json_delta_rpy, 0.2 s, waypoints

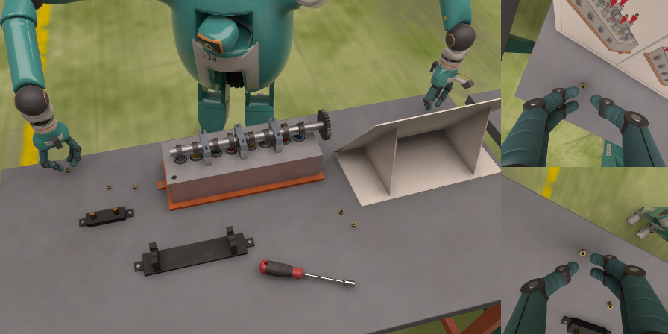R 506 -400 46, 0 0 -100, -76 65 0, 16, tips 0 -18 146, 12 16 147, -12 16 147. L 165 637 52, 0 0 -100, 75 -66 0, 17, tips 0 18 146, 12 -16 147, -12 -16 147. Base. Camera 1212 206 991, -62 -8 -78, -11 99 -1

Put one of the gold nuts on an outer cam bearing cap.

{"right": {"position": {"x": -0.1, "y": -0.1, "z": 0.1}, "rotation": {"roll": 0.0, "pitch": 0.0, "yaw": 0.5}, "thumb": {"thumb_x": 0.0, "thumb_y": 0.1, "thumb_z": 0.1}, "index": {"index_x": 0.0, "index_y": 0.4, "index_z": 0.1}, "middle": {"middle_x": 0.0, "middle_y": 0.4, "middle_z": 0.1}}, "left": {"position": {"x": -1.6, "y": 3.4, "z": -5.4}, "rotation": {"roll": 0.1, "pitch": 0.0, "yaw": 0.8}, "thumb": {"thumb_x": 0.0, "thumb_y": 0.0, "thumb_z": 0.1}, "index": {"index_x": 0.0, "index_y": -0.4, "index_z": 0.1}, "middle": {"middle_x": 0.0, "middle_y": -0.1, "middle_z": 0.2}}, "base": {"forward": 0.1, "left": 0.1, "turn_left": 0.0}}
